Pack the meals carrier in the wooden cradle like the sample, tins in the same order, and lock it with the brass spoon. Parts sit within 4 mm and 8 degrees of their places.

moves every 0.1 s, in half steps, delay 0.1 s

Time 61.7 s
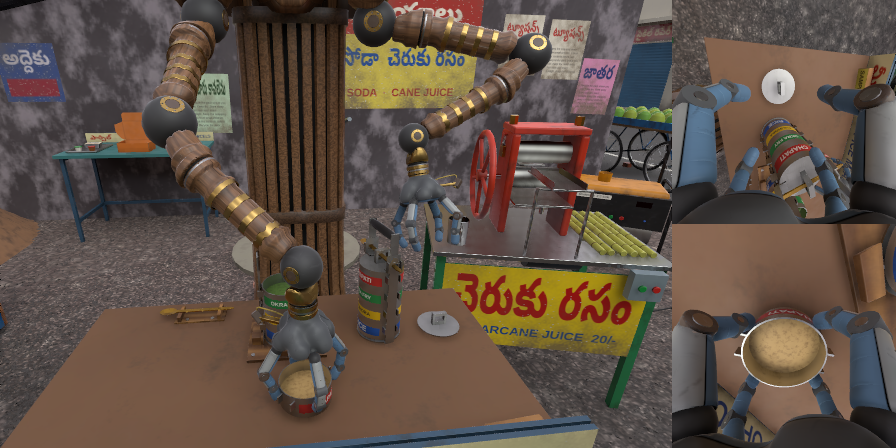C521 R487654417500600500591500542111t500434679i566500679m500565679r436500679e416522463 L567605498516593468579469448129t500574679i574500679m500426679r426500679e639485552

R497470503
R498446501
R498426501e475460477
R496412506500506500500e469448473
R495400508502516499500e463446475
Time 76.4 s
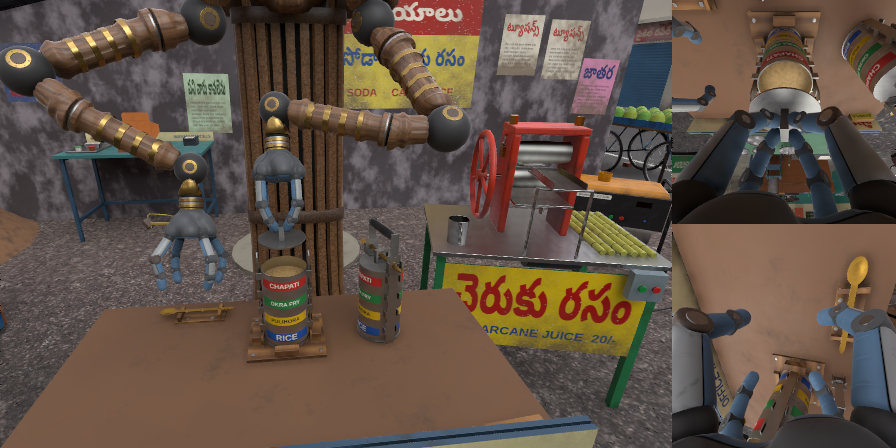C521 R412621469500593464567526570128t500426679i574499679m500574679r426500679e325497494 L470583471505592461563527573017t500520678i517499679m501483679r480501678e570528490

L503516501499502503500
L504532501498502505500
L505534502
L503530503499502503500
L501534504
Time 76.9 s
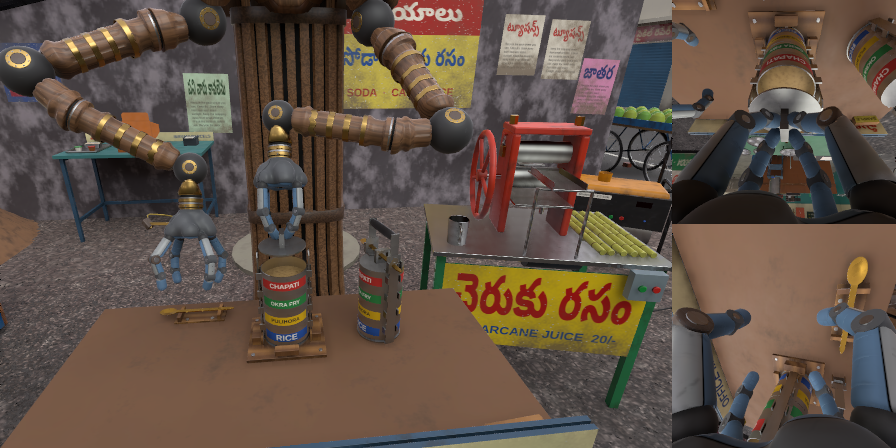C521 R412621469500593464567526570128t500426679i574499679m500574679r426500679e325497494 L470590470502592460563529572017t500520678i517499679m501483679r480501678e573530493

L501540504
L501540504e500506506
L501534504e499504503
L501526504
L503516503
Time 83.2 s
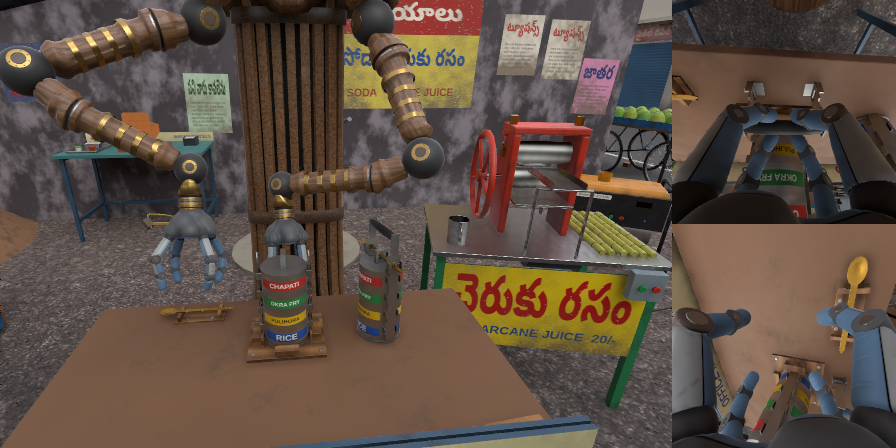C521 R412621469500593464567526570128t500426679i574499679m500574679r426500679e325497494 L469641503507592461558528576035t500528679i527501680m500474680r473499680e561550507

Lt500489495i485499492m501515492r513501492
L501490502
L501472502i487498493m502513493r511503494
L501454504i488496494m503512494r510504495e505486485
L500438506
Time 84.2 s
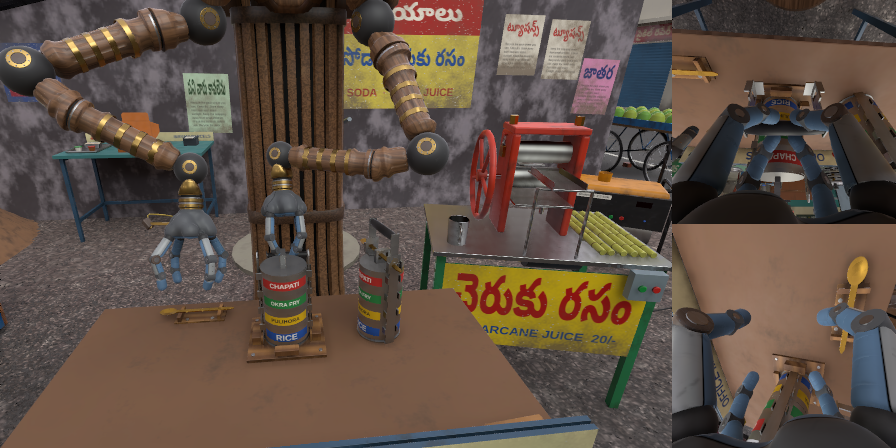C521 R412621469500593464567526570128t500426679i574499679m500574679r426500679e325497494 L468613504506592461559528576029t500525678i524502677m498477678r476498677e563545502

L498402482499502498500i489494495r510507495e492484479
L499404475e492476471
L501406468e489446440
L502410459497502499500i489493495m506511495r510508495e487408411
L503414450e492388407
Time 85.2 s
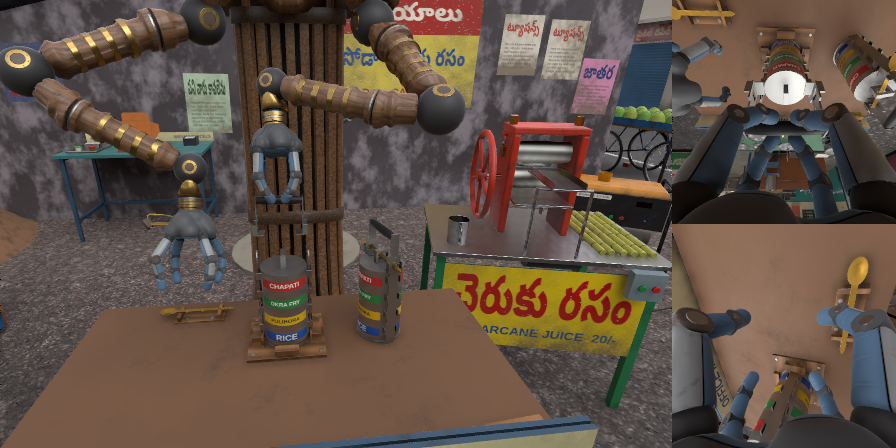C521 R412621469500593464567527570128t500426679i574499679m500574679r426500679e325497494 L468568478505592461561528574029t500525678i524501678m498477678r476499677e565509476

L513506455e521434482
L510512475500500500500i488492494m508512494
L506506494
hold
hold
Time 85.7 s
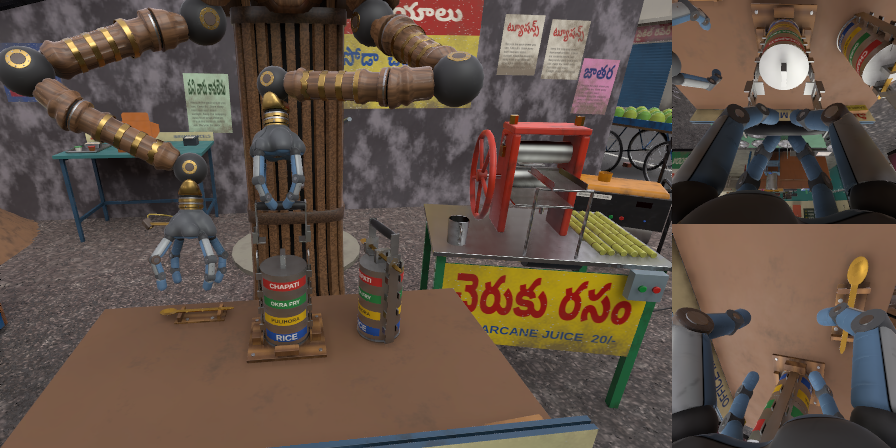C521 R412621469500593464567526570128t500426679i574499679m500574679r426500679e325497494 L471569469505592460562528573029t500525678i524501678m498477678r476499677e568500473

hold
L501516502497498499500
L498532501495498498500i488491494m509512493
L499532503
L501528504
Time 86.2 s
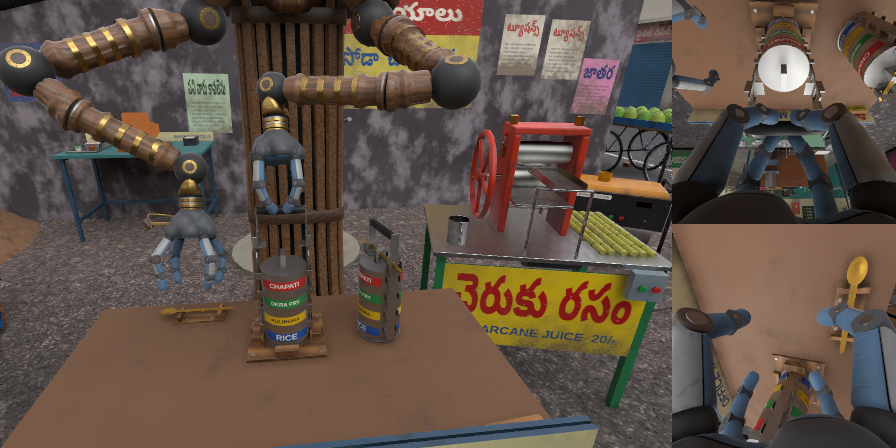C521 R412621469500593464567526570128t500426679i574499679m500574679r426500679e325497494 L470574469507591459562529573029t500525678i524501678m498477678r476499677e566503474

L503530503e497506503
L503534503
L501532504
L501528504
L501522504
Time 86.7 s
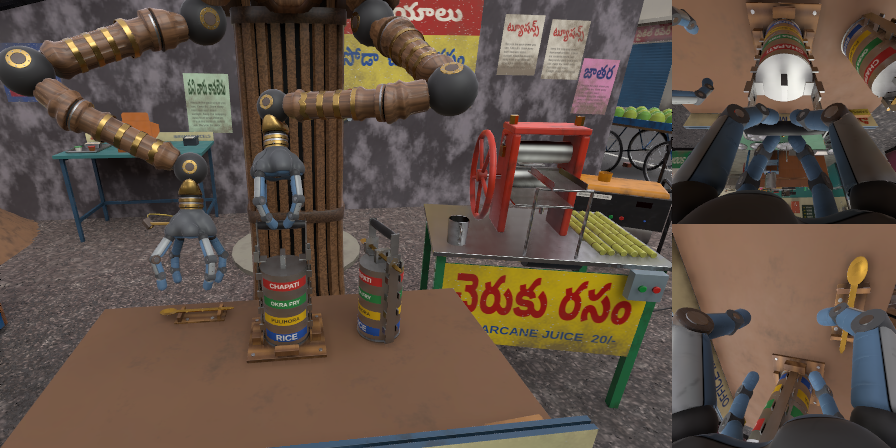C521 R412621469500593464567526570128t500426679i574499679m500574679r426500679e325497494 L470583469507591458562529573029t500525678i524501678m499477677r476499677e566507475

L503514503
L503506503
hold
hold
Rt500506500i494501500m500494500r506500500 L501500502t500495498i494496497m504506497r505504498
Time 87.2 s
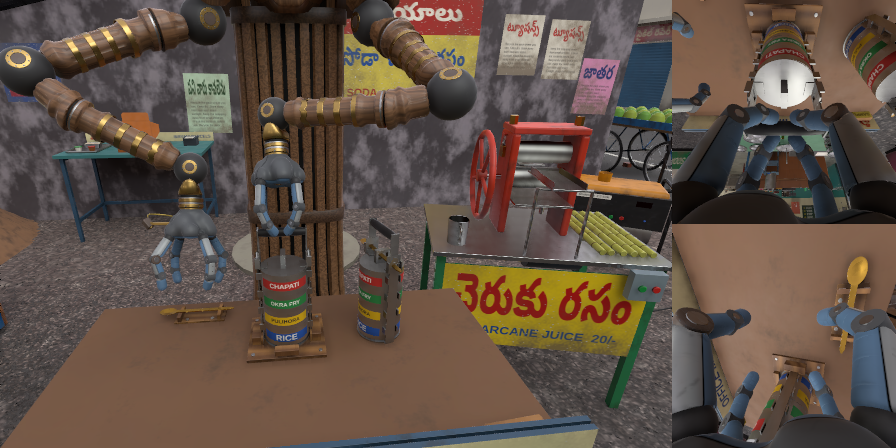C521 R412621469500593464567526570128t500426679i574499679m500574679r426500679e325497494 L470586469507591458562529573029t500525678i524501678m499476677r476499677e566508476

Rt500511500i489501500m500489500r511500500 Lt500499500i499500500m500501500r501500500
Rt500512500i488500500m500488500r512500500 Lt500501500i501500500m500499500r499500500
Rt500512500i488500500m500488500r512500500 Lt500502500i502500500m501498500r498501500
Rt500512500i488500500m500488500r512500500 L503498503t500502500i503499500m501498500r498501500
Rt500511500i488500500m500488500r512500500 L501494504t500503500i503499500m501497500r497501500
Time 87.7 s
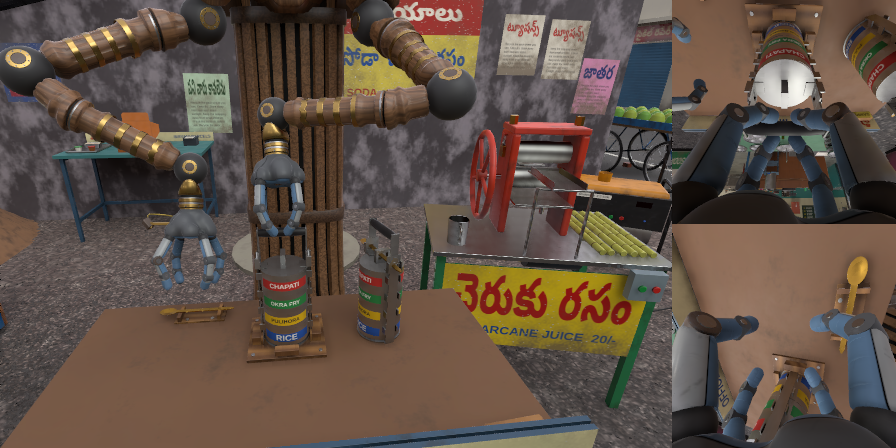C521 R412621469500593464567526570096t500443679i558500679m500558679r441500679e325497494 L470586469507591458562529573034t500528678i526502678m498474678r474498678e566508476

Rt500512500i488500500m500488500r512500500 L500478511t500507500i507498500m502492500r493502500
Rt500511500i488500500m500488500r512500500 L499460520e492484490
Rt500511500i488500500m500488500r512500500 L501440527499504498500i505499501m501494501r495501501e493472486
Rt500512500i488500500m500488500r512500500 L503426526501510497500e499464485
Rt500511500i488500500m500488500r512500500 L518424508502526495500t500500501e530440489
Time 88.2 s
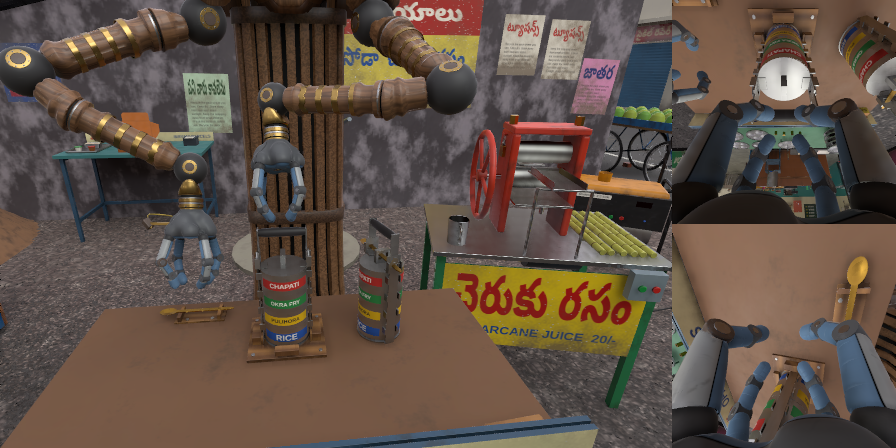C521 R412621469500593464567526570060t500461679i540500679m500540679r459500679e325497494 L470573474506591458565529571048t500534678i533500678m499466678r467499678e565502473

Rt500511500i488500500m500488500r512500500 L535428485505542492500e565416498
Rt500502500i496500499m500496499r504500499 L550436467505548490500r499501500e580404509
Rt500507498i490500496m500490496r510500496 L556448454504548488500e583406519
Rt500502500i497500500m500497500r504500500 L556456448502548487500e577408525
R498500505t500505498i493500498m500493498r506500498 L554460444498546484500e567412527
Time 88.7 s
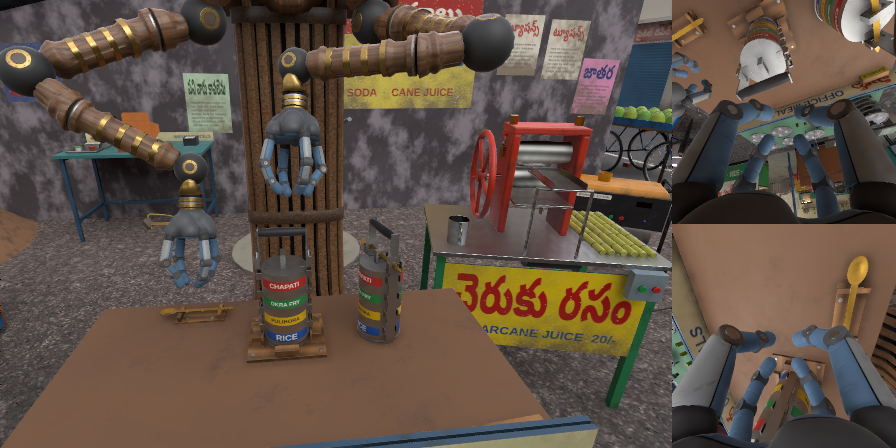C521 R412621469500593464567526570035t500473678i527500677m500527677r473500677e325497494 L482557464497592461591518537049t500534679i534500679m499466679r466500679e585478476

R489508521504498501500t500499501i502500502m500502502r497500502e490502514 L553464442498546484500e560416531
R479518542513498500500t500501500i499500500m500499500r501500500e476514541 L553470442498546484500e557420534
R469536562524496502500t500505498i493500497m500493497r508500497e466534570 L555472442498546484500
R462552576533496503500t500501500i499500500m500499500r501500500e466544583 L557474439498546482500
R463568573535496502500t500498501i503500501m500503501r498500501e480548569 L555476440496546484500
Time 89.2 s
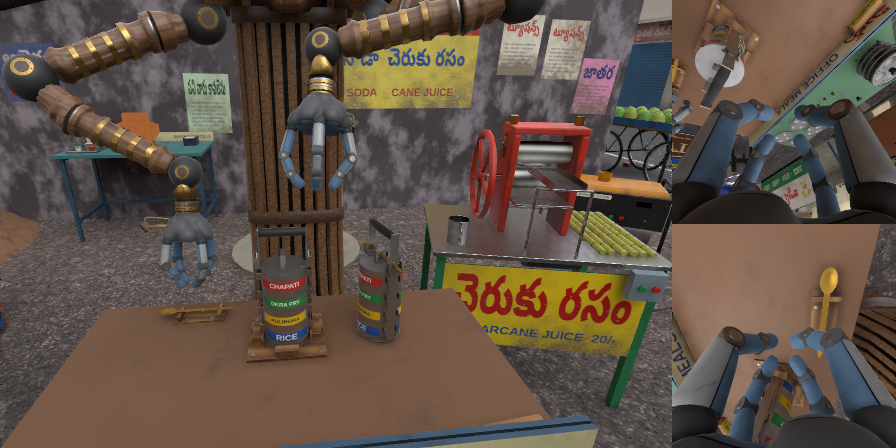C521 R405629482500598481564515575027t500476677i523500676m500523676r477500676e319504509 L496549447495592461600502493049t500534679i534500679m499466679r466500679e599455485

R471576560532494501500m500505503r495500503e496550548 L553480442497540486500
R484568538523496500500e507546530 L547486449498526490500
R494550517515498501500i501500501e512536515 L535490462499512496500
R498526507e510522505 L518494481
hold
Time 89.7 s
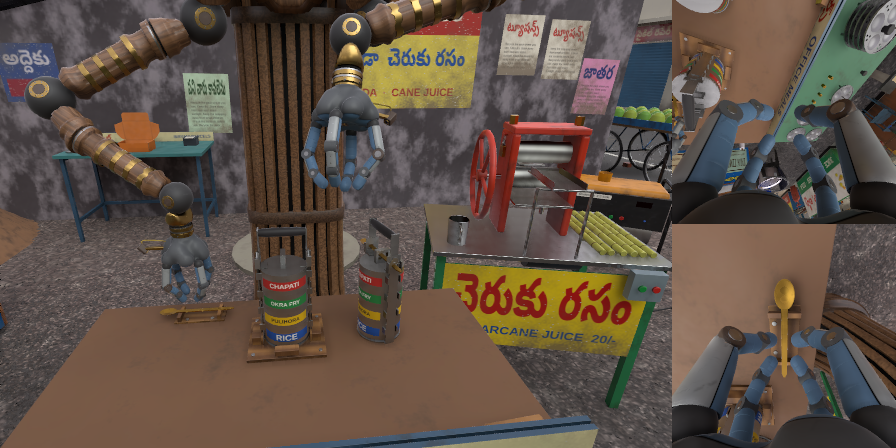C521 R401645492500600500562500579036t500473679i528500679m500528679r472500679e319514518 L506545434493592461596495471049t500534679i534500679m499466679r466500679e605447491

hold
R499498503
L501498504500500500500
hold
R503500501
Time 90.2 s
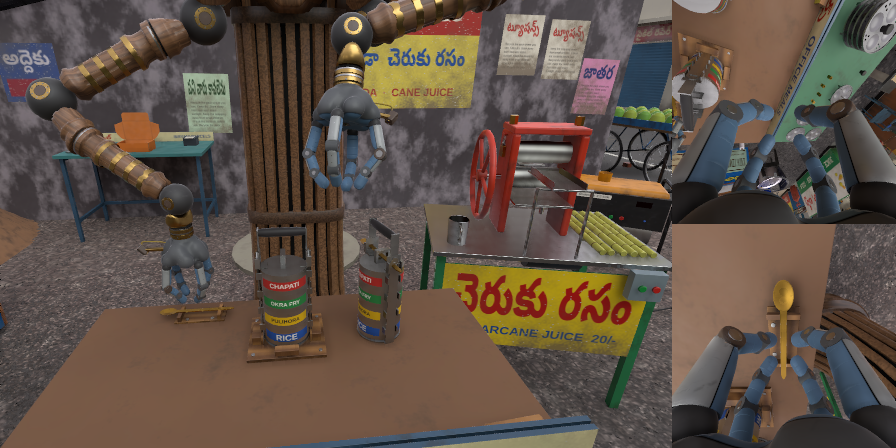C521 R400645492500600500562500578036t500473679i528500679m500528679r472500679e319514518 L506545434493592461596495471049t500534679i534500679m499466679r466500679e605447491

R504500501
hold
hold
hold
R499514503e504512505
R498528501e508528516
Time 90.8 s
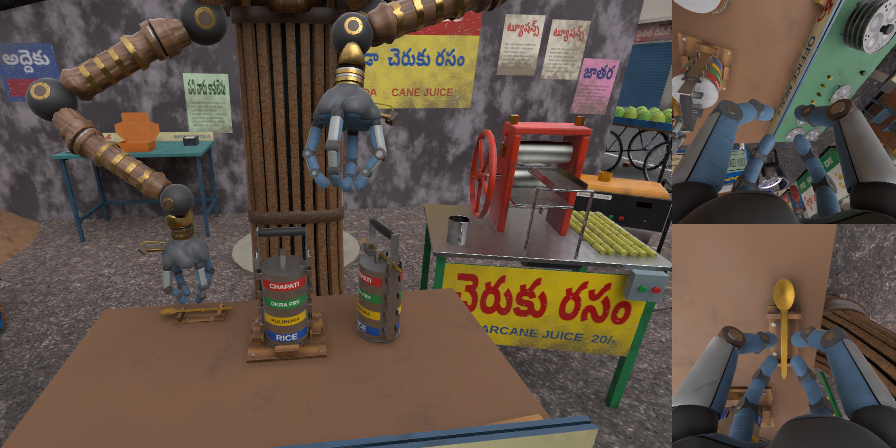C521 R401646492500600500562500578036t500473679i528500679m500528679r472500679e320516518 L506545434493592461596495472049t500534679i534500679m499466679r466500679e605447491

R499536503e513536523
R501540502e514540527
R501536502e515536522
R501528502e512530517
R501516504e508518510
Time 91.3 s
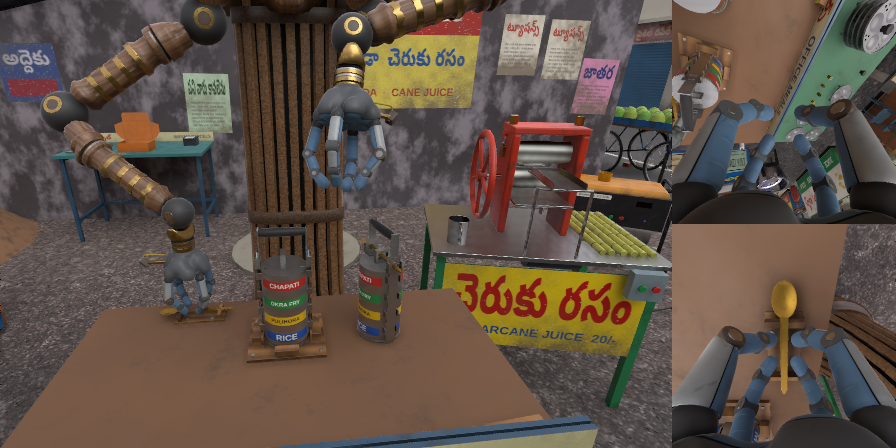C521 R400656492500600500562500579036t500473679i528500679m500528679r472500679e323525525 L506545434493592461596495472049t500534679i534500679m499466679r466500679e605447491

Re504506501
hold
hold
Rt500502500i497500500m500497500r503500500
Rt500504500i495500500m500494500r506500500
Rt500504500i495500500
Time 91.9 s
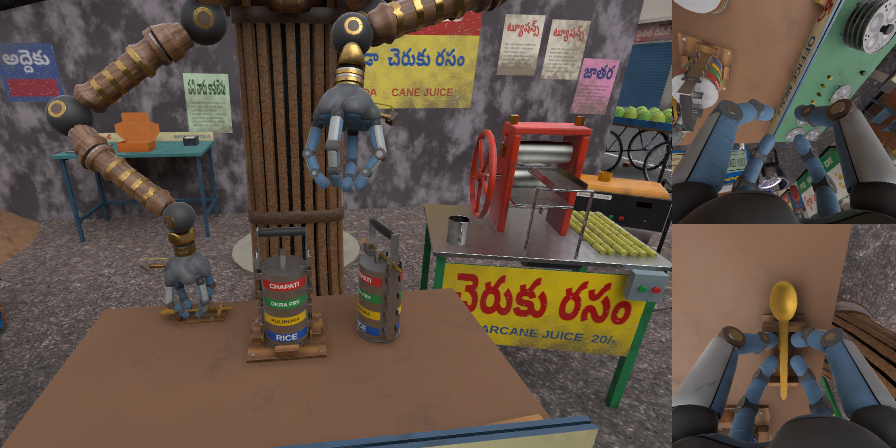C521 R400657492500600500562500578032t500474679i526500679m500525679r474500679e323526525 L506545434493592461596495472049t500534679i534500679m499466679r466500679e605447491

Rt500504501i495500500m500494500r506500500
Rt500504501i495500500m500494500r506500500
Rt500505500i495500500m500494500r506500500
Rt500506499i494500499m500499499r501500499
Rt500503498i496500498m499495497r505501497
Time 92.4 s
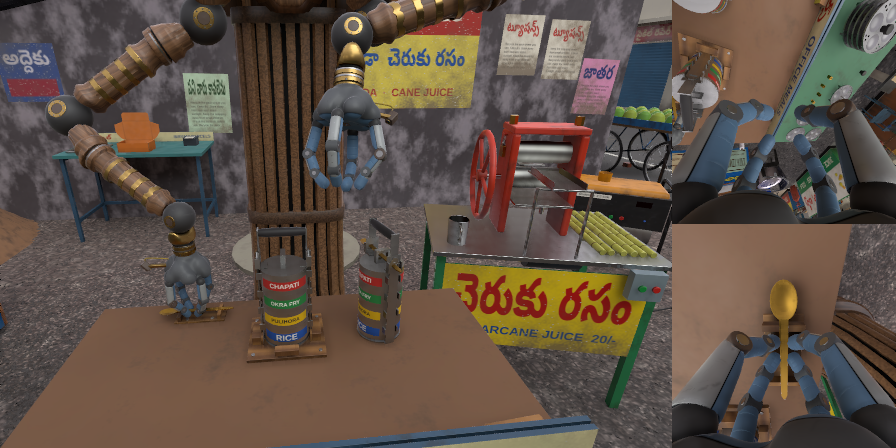C521 R400657492500600500562500578020t500480680i520500680m501520680r480499680e323526525 L506545434493592461596495472049t500534679i534500679m499466679r466500679e605447491

Rt500505497i492499495m499491495r509501495
Rm499490495r510501495
R501496502
R501484502m498493497r507502497
R501474502i494498497m497493497r507503497
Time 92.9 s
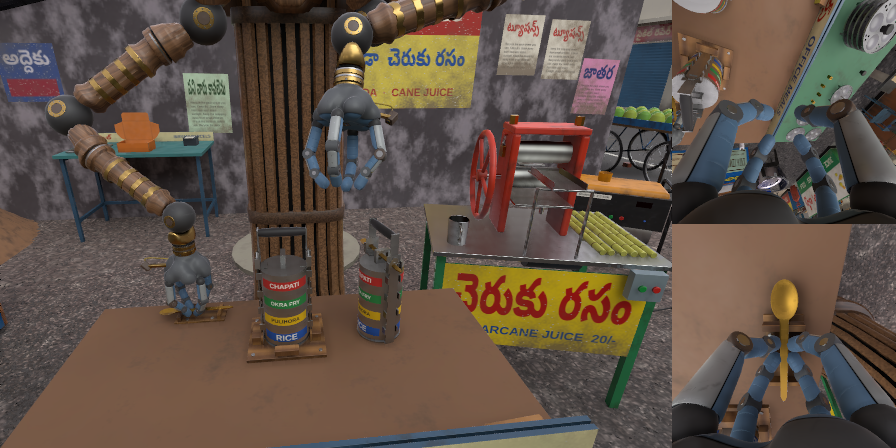C521 R400656492500600500562500578017t500481679i519501678m502518678r482499678e322525525 L506545434493592461596495472049t500534679i534500679m499466679r466500679e605447491

R501480502
hold
hold
hold
R502480499i494497497m497493496r507504496
R503460497e492484495
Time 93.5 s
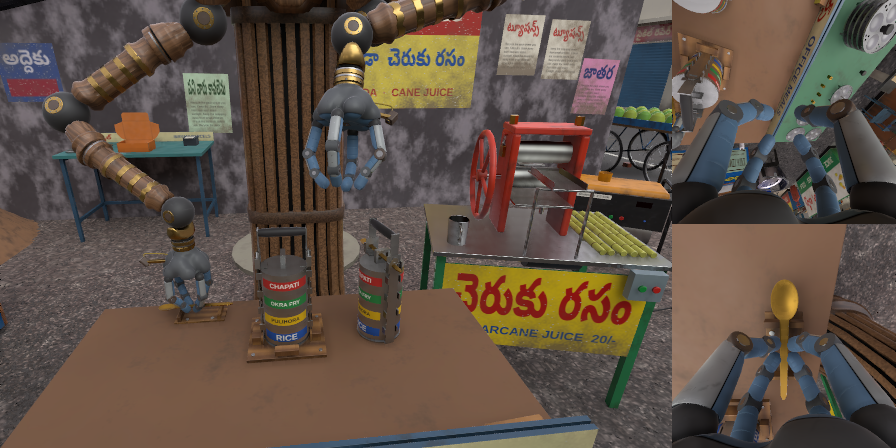C521 R400653492500600500562500578017t500481679i519501678m502518679r482499679e321523525 L506545434493592461596495472049t500534679i534500679m499466679r466500679e605447491

R505438492e486474492
R507424485e484464485
R511416472e487460475
R517414460498500501500i494496497m496493497
R523416451
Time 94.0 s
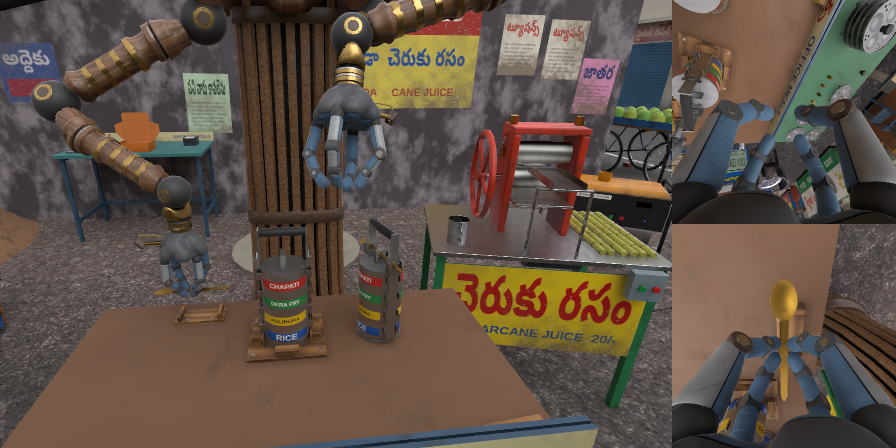C521 R402634486500600499562500578017t500481679i519501678m502518678r482499679e317513521 L506545434493592461596495472049t500534679i534500679m499466679r466500679e605447491

R525422446497500499500
R530426442
R534428441
R539432443498498501500e521482446
R543436448
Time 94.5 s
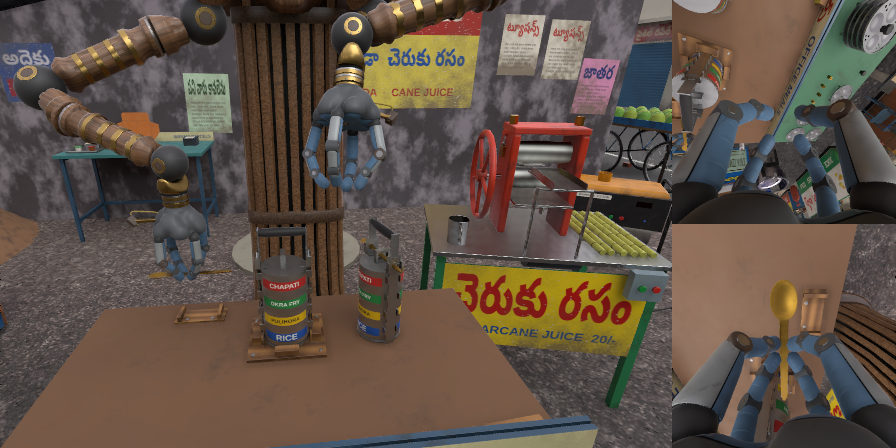C521 R410613470501600498562502579018t500481679i519501678m501518679r482499679e320505507 L506545434493592461596495472049t500534679i534500679m499466679r466500679e605447491

R547448466t500505497i494495497m495493496r507505497
R547460483
R543478495
R537492503
R521500505
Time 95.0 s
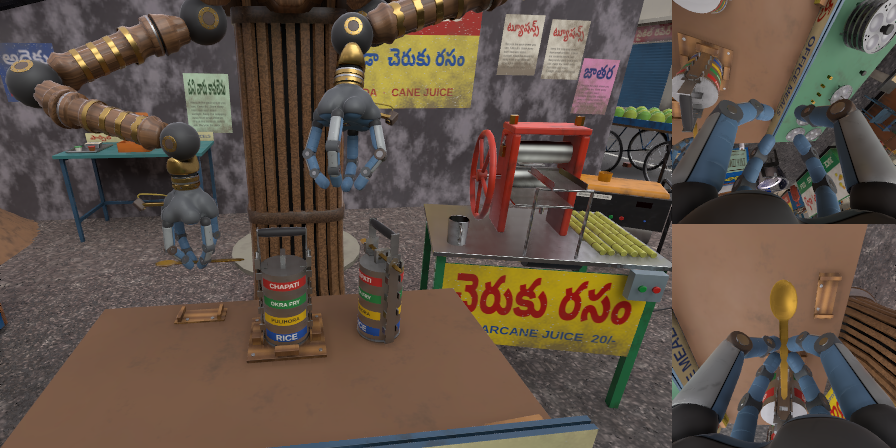C521 R421603462500600497561502579018t500481678i519500678m501518679r482499679e327505497 L506545434493592461596495472049t500534679i534500679m499466679r466500679e605447491

R506500504
hold
hold
R508498504495502498500
R515498505
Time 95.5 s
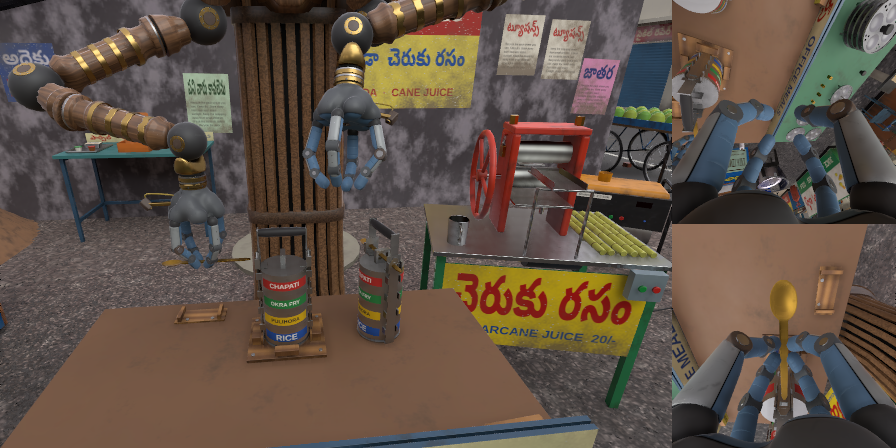C521 R423603463501600496562502579018t500481678i519500678m501518679r482499679e327506497 L506545434493592461596495472049t500534679i534500679m499466679r466500679e605447491

R519500506496502499500
R522500507
R524498506
R523498504
R527500505499500498500
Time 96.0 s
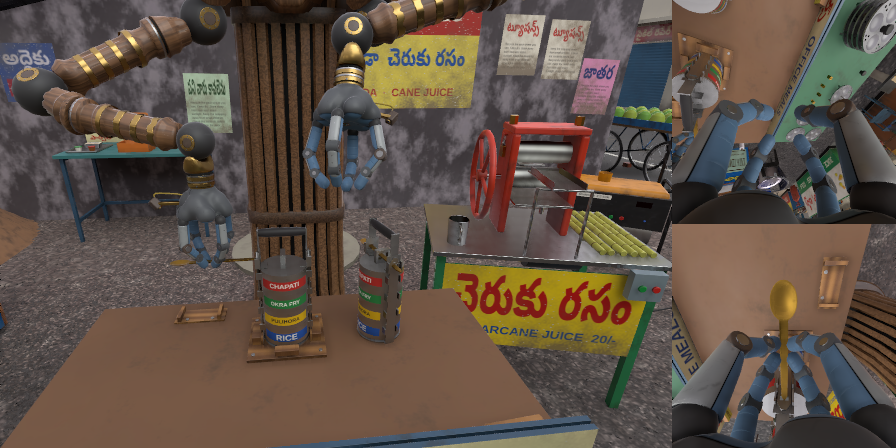C521 R429603464501600494563504578018t500481678i519500678m501518679r482499679e330509495 L506545434493592461596495472049t500534679i534500679m499466679r466500679e605447491

R532500507501500496500
R537500508
R539500507501500496500
R539500507500500494500
R534502507500500494500
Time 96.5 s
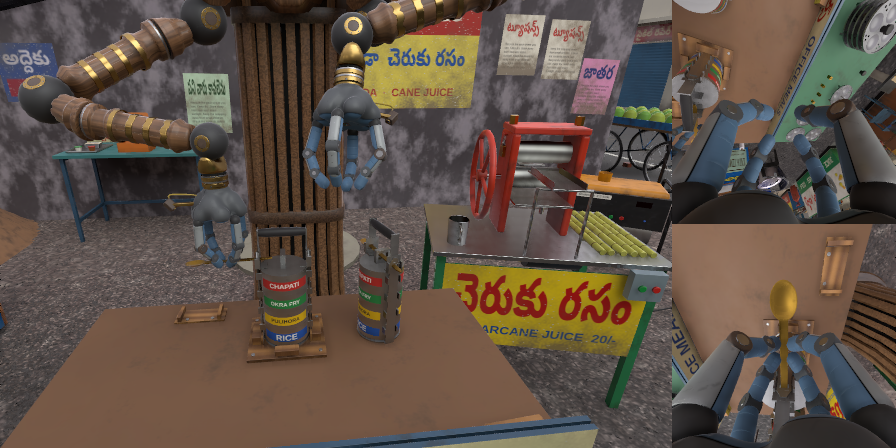C521 R438603465505600494563501578018t500481678i519500678m501518679r482499679e336514492 L506545434493592461596495472049t500534679i534500679m499466679r466500679e605447491

R528504507500500489500
R521504505502500487500
R512502504501500491500
hold
hold
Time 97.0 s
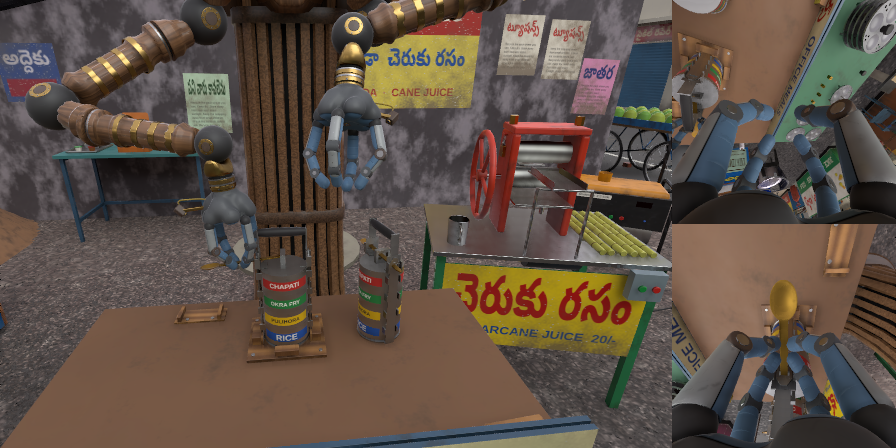C521 R445605465513599495563496578018t500481678i519500678m501518679r482499679e336517494 L506545434493592461596495472049t500534679i534500679m499466679r466500679e605447491

hold
Rt500502499i497498499m497496499r504502498
Rt500501500i499500500m500499500r501500500
Rt500499500i501500500m500501500r499500500
Rt500498500i502500500m500502500r498500500
R501500502t500498499i502499499m499502499r497501499
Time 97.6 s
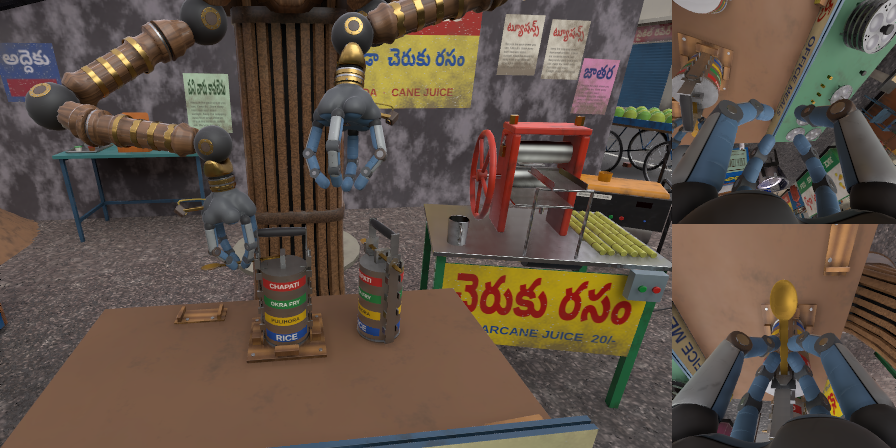C521 R445604465513599495563496578020t500479679i520501679m502519679r481499679e336517494 L506545434493592461596495472049t500534679i534500679m499466679r466500679e605447491

Rt500497500i503499500m499503500r497501500
Rt500496500i504499500m499504500r496501500
Rt500498500
Rm500503500r497500500
Rm499502500
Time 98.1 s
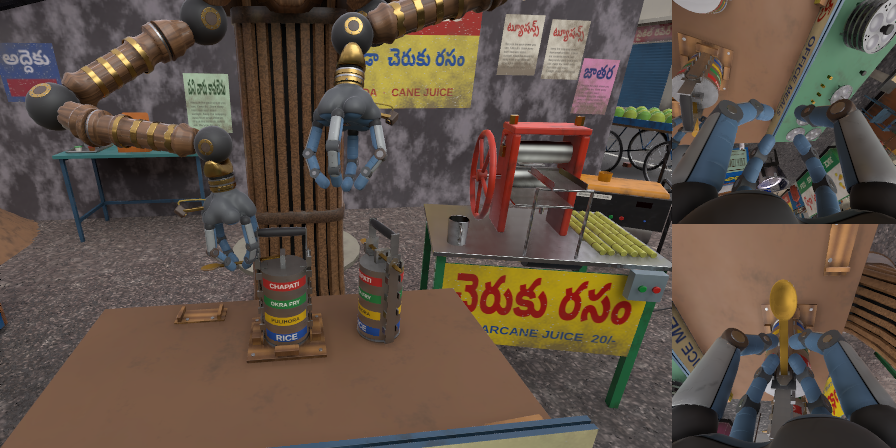C521 R445605465513599495563496578029t500475679i524500678m501524679r476500679e336517494 L506545434493592461596495472049t500534679i534500679m499466679r466500679e605447491

R496506501503498501500
R493520498508498504500i501500500
R480526497510498509500t500499500
R457522494505498515500
R442516493499500520500
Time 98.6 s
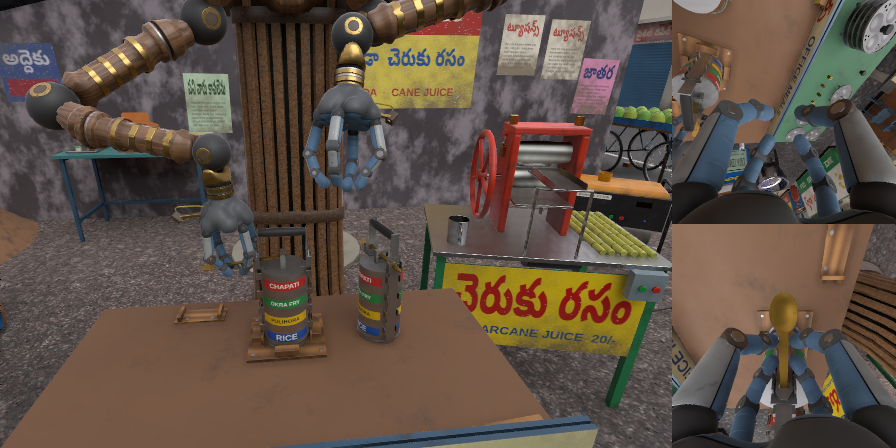C521 R439610464506600501562496579031t500475679i525500679m500525679r475500679e337515491 L507545434493592461596495472049t500534679i534500679m499466679r466500679e605447491

R434510494497500522500
R438508495497500520500
R452506496498500518500
R470496498499500515500
R487482500497500516500
